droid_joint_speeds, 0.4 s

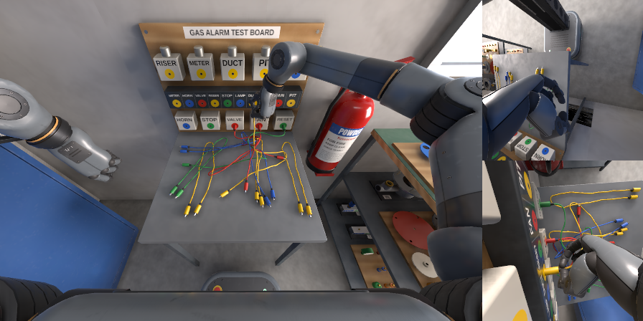R joints 89 51 -81 71 -71 68 -9, 672 -43 941, 56 63 -54, -43 -33 -84, 0, tips 15 38 108, 24 52 109, 6 45 65, -13 42 58. L joints 89 126 -90 125 -69 70 57, 405 371 946, 62 31 -72, 44 63 64, 6, tips 17 -30 107, 25 -62 109, 6 -44 75, -13 -40 67. Torso joints 531. Base. Head 0 50. Camera 124 -1 1282, 65 0 -76, 0 -100 0

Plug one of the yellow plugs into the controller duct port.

[0.01, 0.10, -0.02, 0.17, 0.00, -0.04, 0.07, 1.00, 0.003, 0.003, -0.003, 0.000, 0.000, 0.000, 0.000, 0.000, 0.000, 0.000, 0.000, 0.000, 0.00, 0.03, 0.00, 0.02, 0.00, 0.00, 0.00, 0.93, 0.000, 0.000, 0.000, 0.000, 0.000, 0.000, 0.000, 0.000, 0.000, 0.000, 0.000, 0.000, 0.002, 0.001, 0.000, 0.003, 0.00, 0.00]
